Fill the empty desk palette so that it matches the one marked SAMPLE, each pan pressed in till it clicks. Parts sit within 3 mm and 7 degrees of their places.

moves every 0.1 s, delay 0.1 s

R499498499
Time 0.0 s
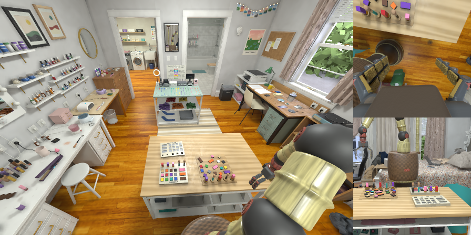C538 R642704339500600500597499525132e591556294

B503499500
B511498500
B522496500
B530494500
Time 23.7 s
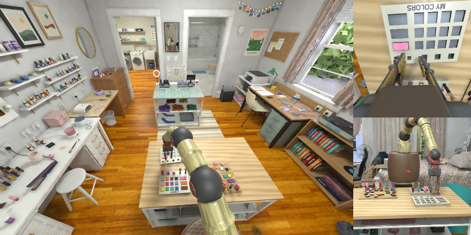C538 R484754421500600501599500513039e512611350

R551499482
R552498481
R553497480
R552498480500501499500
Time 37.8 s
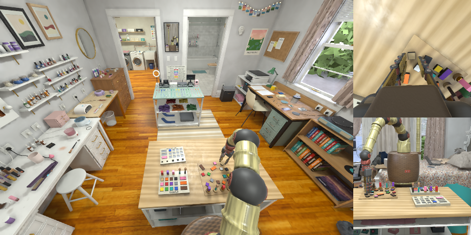C538 R616757411499600500567500426034e587611346

hold
hold
hold
hold
hold
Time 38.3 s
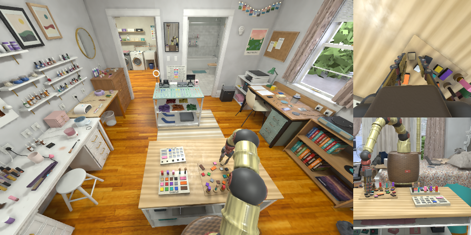C538 R616757411500600500567500426034e588611346

R497498500
hold
hold
hold
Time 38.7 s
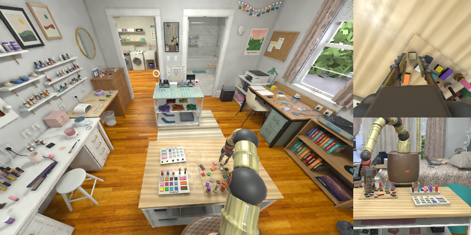C538 R616757412500600500567500426034e587611346

R499508499
R499516499500499500500
R498520498
R499513499
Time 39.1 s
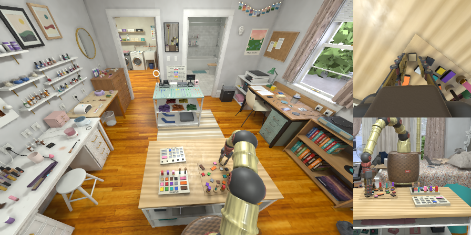C538 R616762412500600500568500426034e588614347

R499506499
hold
hold
R499498498
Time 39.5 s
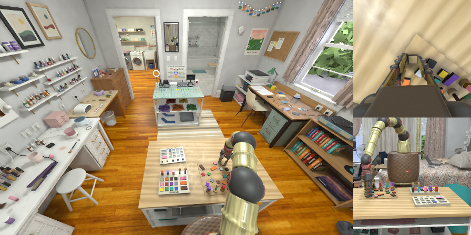C538 R616765412500600500568500427034e588617348

hold
hold
R500498499500500500484
hold
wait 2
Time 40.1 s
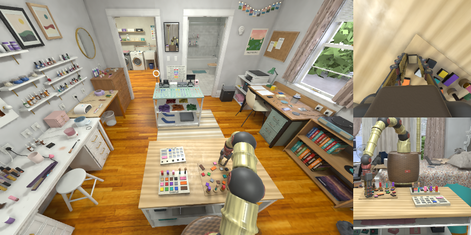C538 R616765412500600500568500427034e588617348

hold
hold
hold
hold
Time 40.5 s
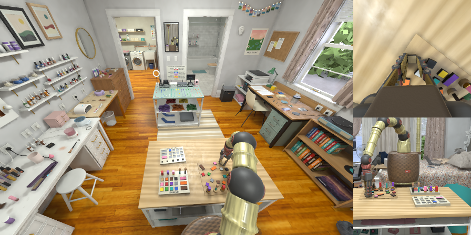C538 R616765412500600500568500427028e588617348

hold
hold
R498492499
R497482499
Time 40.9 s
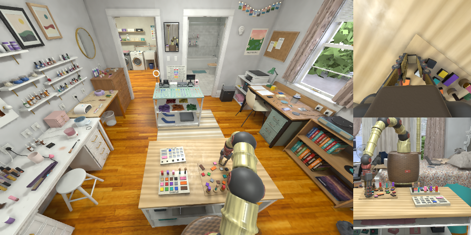C538 R616765412500600500568500427027e588617348

R488476502500502500500
R471478505500506500500
R454486509500509500500
R446492511500509500500
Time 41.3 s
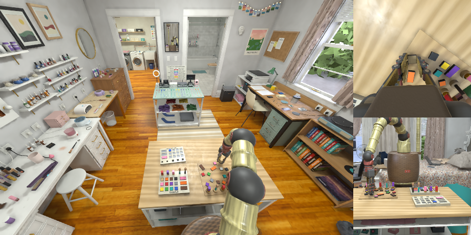C538 R608757414500600500564500423027e584611348

R444496511500509500500
R445498511500510500500
R445498512500510500500
R445498511500509501500
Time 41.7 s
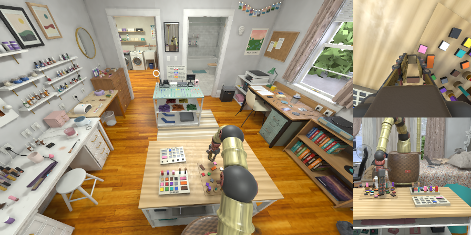C538 R589756418501600500554500416027e572608350

R444497512501509501500
R444497511501509500500
R444498511500510500500
R445498511500510500500
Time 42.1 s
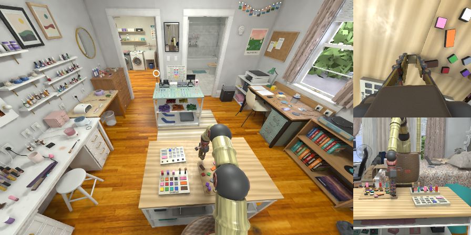C538 R563756423501600500541500409027e558608353

R445498512500509501500
R444499511501509501500
R444499511501509501500
R444499511500510500500
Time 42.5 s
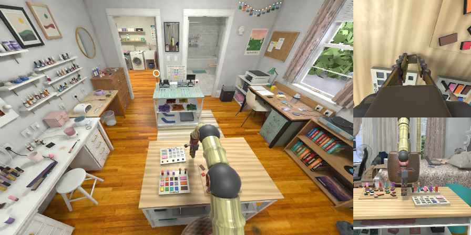C538 R541756428500600500528500404027e546611355

R448500511500510500500
R456503509501509500500
R470506505501507501500
R486507502
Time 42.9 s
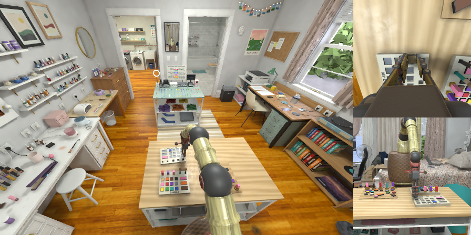C538 R523757432501600500517499401027e534616356

R497505500
R501502499
hold
hold
